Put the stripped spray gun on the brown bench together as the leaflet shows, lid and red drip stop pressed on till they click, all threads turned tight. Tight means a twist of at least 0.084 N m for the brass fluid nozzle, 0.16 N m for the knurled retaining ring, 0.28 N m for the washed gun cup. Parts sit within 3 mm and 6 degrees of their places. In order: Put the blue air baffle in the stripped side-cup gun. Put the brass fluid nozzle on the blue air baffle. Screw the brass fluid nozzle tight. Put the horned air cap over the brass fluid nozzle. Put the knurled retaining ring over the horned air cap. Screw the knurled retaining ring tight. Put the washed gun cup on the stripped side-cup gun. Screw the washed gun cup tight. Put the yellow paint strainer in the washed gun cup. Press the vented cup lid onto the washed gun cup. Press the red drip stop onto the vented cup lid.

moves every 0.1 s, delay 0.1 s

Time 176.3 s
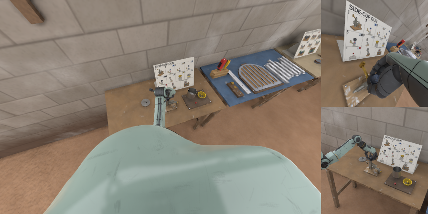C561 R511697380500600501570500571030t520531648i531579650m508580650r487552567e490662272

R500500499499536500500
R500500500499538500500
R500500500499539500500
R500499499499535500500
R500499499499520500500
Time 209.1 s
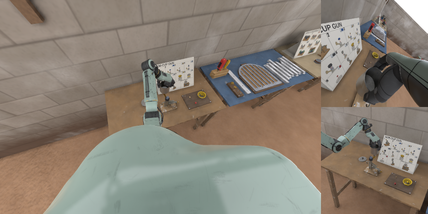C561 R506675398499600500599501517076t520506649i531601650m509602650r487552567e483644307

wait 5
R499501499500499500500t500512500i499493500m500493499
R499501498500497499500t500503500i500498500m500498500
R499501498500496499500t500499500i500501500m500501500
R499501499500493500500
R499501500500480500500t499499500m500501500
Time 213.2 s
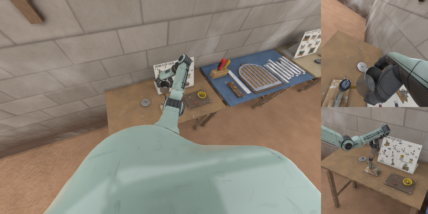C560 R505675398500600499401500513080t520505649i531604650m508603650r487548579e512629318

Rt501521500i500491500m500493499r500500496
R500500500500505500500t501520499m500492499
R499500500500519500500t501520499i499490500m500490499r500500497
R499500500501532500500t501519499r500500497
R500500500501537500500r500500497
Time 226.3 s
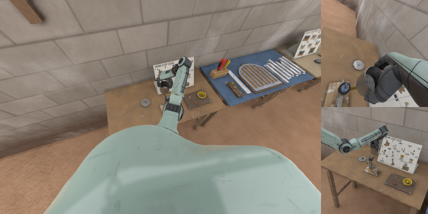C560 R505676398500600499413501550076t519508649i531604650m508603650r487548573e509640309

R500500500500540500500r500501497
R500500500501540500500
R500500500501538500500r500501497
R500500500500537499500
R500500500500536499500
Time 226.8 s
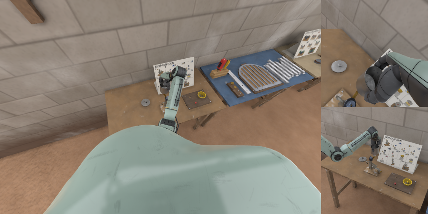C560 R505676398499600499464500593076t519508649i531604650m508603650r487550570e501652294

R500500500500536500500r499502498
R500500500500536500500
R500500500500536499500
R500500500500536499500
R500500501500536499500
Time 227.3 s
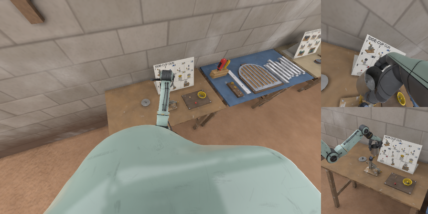C560 R505676398499600500533500594076t519508649i531604650m508603650r486552567e493655291

R500500500499537499500
R500500500499538499500
R500500500499539499500
R500500500500540499500
R500500500500540500500
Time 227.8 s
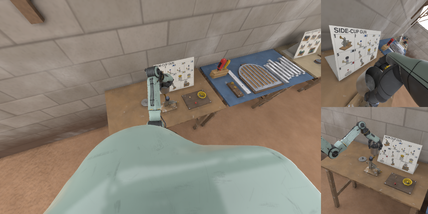C560 R505676398500600501591500541076t519508649i531603650m508603650r486552567e485648301

R500499500499527500500
R501499500499511499500
hold
hold
R501500500499499500500t502513500i500495500m500494499
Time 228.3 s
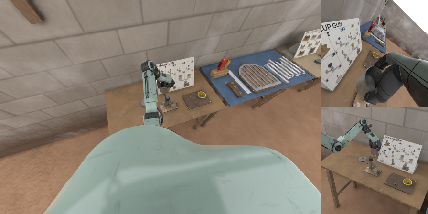C560 R505676398500600500599500517076t518508649i531603650m508603650r486552567e483644306

R500500500499498500500t500503500i500499500m500499500
R500499500500496500500t499500500i500501500m500501500
R500500500500493500500t499499500
R500500500500480500500i500501500m500501500
R500500500500465500500t499499500i500501500m500501500
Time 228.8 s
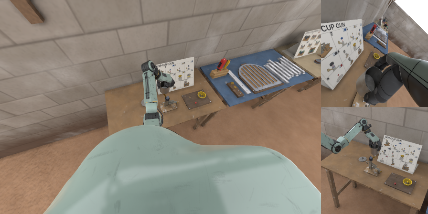C561 R505676398500600500596500527080t519505649i531604650m508604650r486552567e484647303

R500500499500460500500t499497500i500504500m500504500
R501500499500461501500t500495500i500506500m500507500r500498504
R501500500501462501500t501496500r501497507
R500501501501462501500t501499500r501498509
R499501501500463501500t501500500r500499507
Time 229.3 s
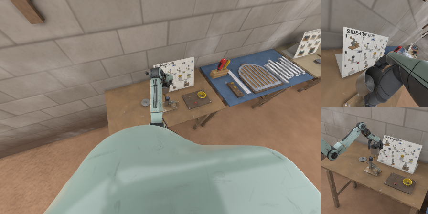C560 R505676398500600499553500585091t519500649i531610650m508611650r486549572e491654292

R500500500500463501500r500500505
R500500500501463501500
R500500500501463501500r500500502
R500500500500463501500
R500500500500463501500
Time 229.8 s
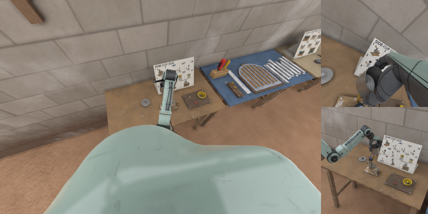C560 R505676399501600500484500599091t519501649i531611650m508611650r487549579e500653293

R500500500500462501500
R500500500499461501500
R500499500499460501500
R499499500499459501500
R499500500499461501500
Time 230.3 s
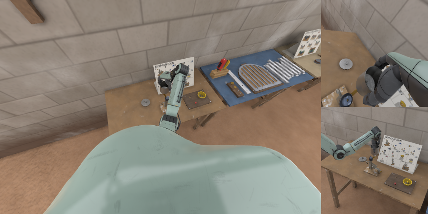C560 R505676399501600500421501561091t519501649i531611650m508611650r486549580e509641307

R500499500500463501500
R500499499500468501500
R499499499499482501500
R499499500499495500500
R500499500
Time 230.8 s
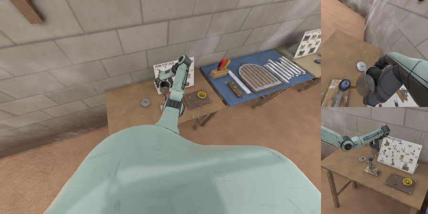C561 R505676398500600500401500512091t519501649i531611650m508611650r486549580e511630318

hold
Rt500503500i500499500m500498500
Rt500505500i500497500m500495500
Rt500505500
Rt500505500i500496500m500495500
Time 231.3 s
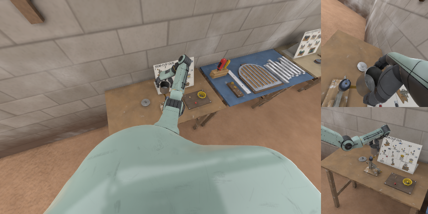C560 R505676398500600500401500513084t519505649i531608650m508607650r486549580e512630318

Rt500505500i500496500m500495500
Rt501500500m500495500
Rt500499500i500496500m500495500
Rt500503501i500501500m500499500
Rt500511500i500498500m500497499r500500498
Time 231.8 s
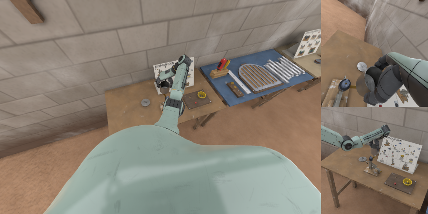C560 R505676398500600500401500513080t519505649i531604650m508603650r486549580e512630318

Rt501519500i500495500m500494499r500500496
R500500500500504500500t501520499i499492500m500492499
R499500500500518500500t501519499i499491500m500490499r500500497
R499500500500531500500r500500497
R499500500500537500500r500500497
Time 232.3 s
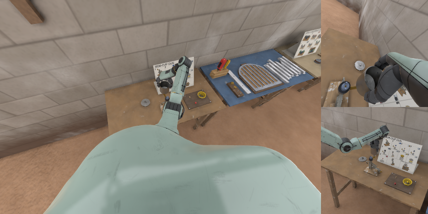C560 R505676398500600499407500537076t519508649i531604650m508603650r486549575e510637312

R500500500501539500500r500501497
R500500500501540500500r500501497
R499500500500539500500
R499500500500538499500r500501497
R500500500500538499500
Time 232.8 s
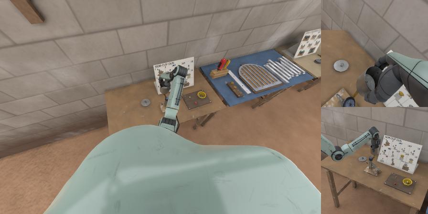C560 R505676398500600499465500594076t519508649i531604650m508603650r486550570e503650296

R500500500500537499500
R500500500500536499500t502519499r500501498
R500500501500536499500
R500499501500536499500
R500499500500536499500
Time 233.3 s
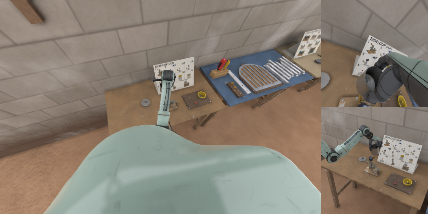C560 R505676398499600500527500596076t519508649i531604650m508603650r486551567e494655290

R500500501500536499500
R500500501499538499500
R500499500499539499500
R500500500499539499500
R500500501499540499500
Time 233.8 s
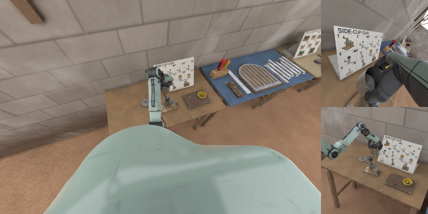C560 R506676398499600500584500554076t519508649i531604650m508603650r486551567e486650298

R500499501499539499500
R500499500499526499500
R500499500499510500500
R501499500499502500500
hold
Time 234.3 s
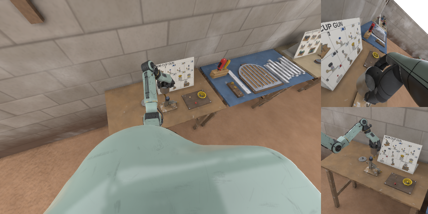C560 R505676398500600500599500517076t519508649i531603650m508603650r486551567e483644306

Rt502517500i500494500m500493499
Rt501507500i500497500m500497500
R500499500500498500500t499500500i500501500m500501500
R500499500500497500500t500499500
R500500500500495500500i500501500m500501500
R500500500500483500500t499500500i500501500m500501500
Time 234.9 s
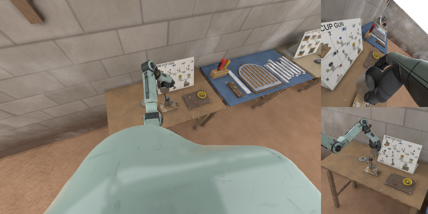C560 R505676398500600500598500520080t519506649i531605650m508604650r486551567e483645306

R500500500500468500500t499498500i500502500m500502500
R501500500500461500500t500495500i500506500m500507500r500499502
R501500499500460500500t500494500i500505500r500499506
R500500500500461501500t501497500r500499506
R500501501501462501500t501500500r500499507
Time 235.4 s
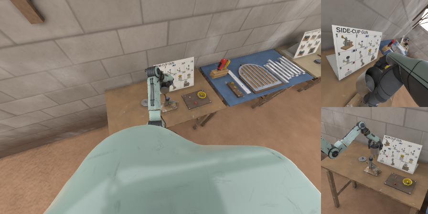C560 R505676398500600499561501579092t519500649i531610650m508611650r486550572e489653294

R500500501501463501500r500499506
R499500500500463501500r500499505
R500500500500463501500r500499503
R500500500501463501500r500499502
R500500500500464501500
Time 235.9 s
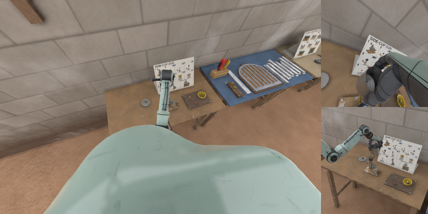C560 R505676399501600499501501600091t519501649i531611650m508612650r486549579e498654292

R500500500500463501500
R500500500500462501500
R500500500499461501500
R499500500499460501500
R500500500499460501500
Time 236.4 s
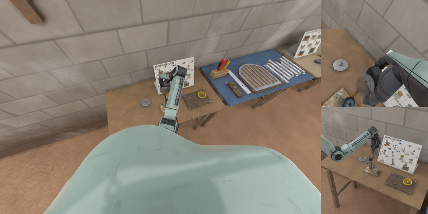C560 R505676399501600500434501575091t519501649i531611650m508612650r486548580e507645303

R500500500499460501500
R499499500499462501500
R499499500500466501500
R499498500500479501500
R500498499
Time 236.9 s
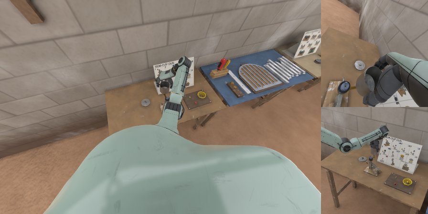C561 R505676398500600500401500513091t519501649i531611650m508612650r486548580e511630318

hold
hold
R500500500t500501500m501499500
Rt500505500i500496500m501496500
hold
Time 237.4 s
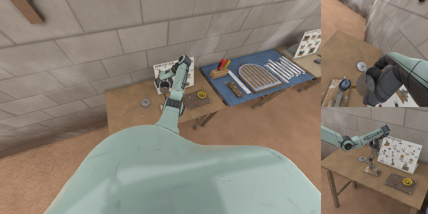C560 R505676398500600500401500513090t519501649i531610650m508611650r486548580e512630318

Rt500505500i500496500m500495500
Rt500504500i500496500m500495500
Rt500499500i500496500m500495500
Rt500499500i500496500m500495500
Rt500504500i500499500m500499499
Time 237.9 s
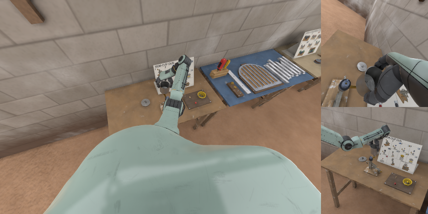C560 R505676398500600500401500513080t519505649i531604650m509604650r486548580e512630318

Rt500512500i500497500m500496499r500501497
Rt501519500i499494500m499493499r500500496
R500500500500502500500t501519500i499492500m499491499
R500500500500515500500t501519499i499490500m500490499r500500497
R499500500500530500500r500500497
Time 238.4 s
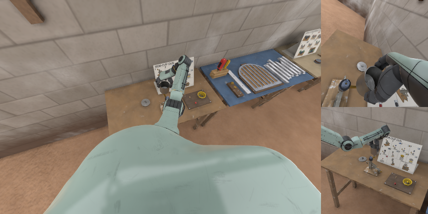C561 R505676398500600500404500529076t520508649i531604650m508603650r486549575e511633315

R499500500500536500500r500500497
R500500500500538500500r500501497
R500500500500540500500r500501497
R500500500500540499500
R500500500500538499500r500501497
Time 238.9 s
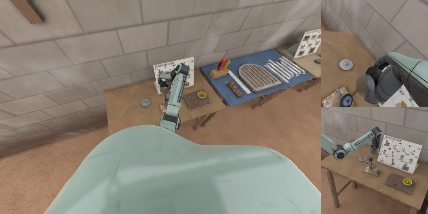C560 R505676398500600499443500582076t519508649i531603650m508603650r486549571e505648299

R500500500501537499500
R500500500500537499500
R500500500500536499500r500501498
R500500500500536499500
R499500500500536499500
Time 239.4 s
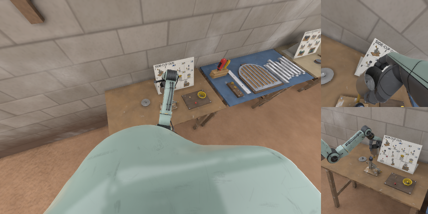C560 R505676398499600500511500599076t519508649i531603650m508603650r486551567e496654290

R499500500500536499500
R500500500499536499500
R500500500499537499500
R500500500499538499500
R500500500499538500500
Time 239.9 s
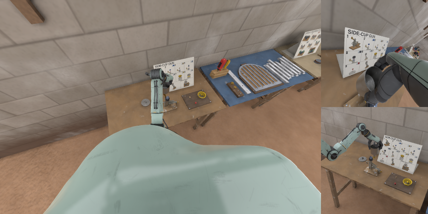C560 R506676398499600500574500568076t519508649i531603650m508603650r486551567e488652295

R500500500499539500500
R500500500499540499500
R500500500499530499500
R500499500499513500500
R500499500498503500500
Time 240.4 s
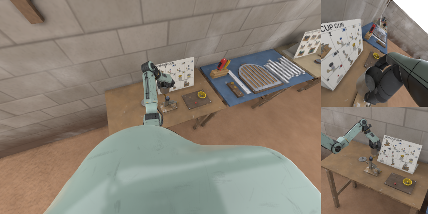C561 R506676398500600501599500517076t518507649i531603650m508603650r486551567e484645306

Rt504519499r500501500
Rt503518500i499492500
R500500500500499500500t501509500i499496500m500496500
R500500500500498500500t499500500i500499500m500500501r500499500
R500500500500497500500t499500500i500501500m500501500
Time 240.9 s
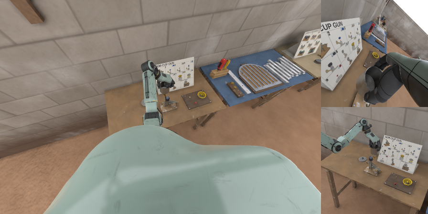C560 R505676398500600500598500519079t519506649i531604650m508604650r486551567e483644306

R500500500500496500500t499499500
R500500500500486500500i500501500m500501499
R500500500500471500500t499499500i500502500m500502500
R500500500500462501500t499495500i500505500m500506500r500500501
R501500499500460501500t500495500i500506500m500506500r500498506
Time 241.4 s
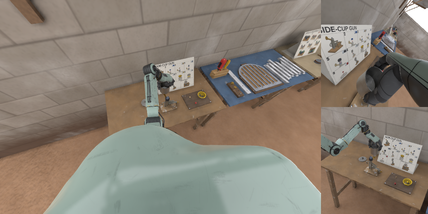C560 R505676398500600499584500555084t518503649i531606650m508607650r486551567e486650298

R501500500500461500500t501497500
R500500501501462500500t501500500r500499506
R499500501501462501500r500499507
R500501500500463501500
R500500499500464501500r500500504
